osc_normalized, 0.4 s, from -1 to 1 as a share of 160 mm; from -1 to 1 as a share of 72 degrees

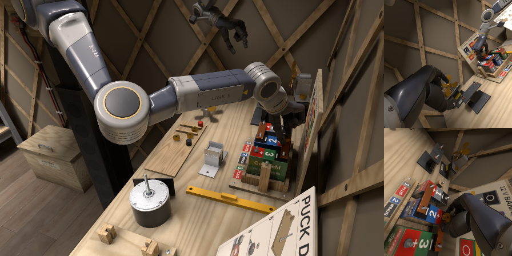R 588 -1 131, 30 -8 -95, 23 97 0, 16, tips 15 25 124, 15 68 125, 6 43 74, -10 40 66, -21 39 60. L 364 345 260, 48 -21 -85, -78 35 -52, 31, tips 15 -15 125, 15 -78 125, 6 -43 74, -10 -41 66, -22 -39 59. Base. Camera 579 -625 574, -34 75 -57, 92 38 -5

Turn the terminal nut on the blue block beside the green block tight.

[-0.001, -0.003, 0.001, 0.004, -0.001, 0.417, 0.67, 0.000, 0.000, 0.000, 0.000, 0.000, 0.000, 0.000, 0.000, 0.000, 0.000, 0.000, 0.000, 0.000, 0.000, 0.000, 0.000, 0.000, 0.000, 0.000, 0.000, 0.000, 0.37, 0.000, 0.000, 0.000, 0.000, 0.000, 0.000, 0.000, 0.000, 0.000, 0.000, 0.000, 0.000, 0.000, 0.000, 0.000, 0.000, 0.000, 0.000]
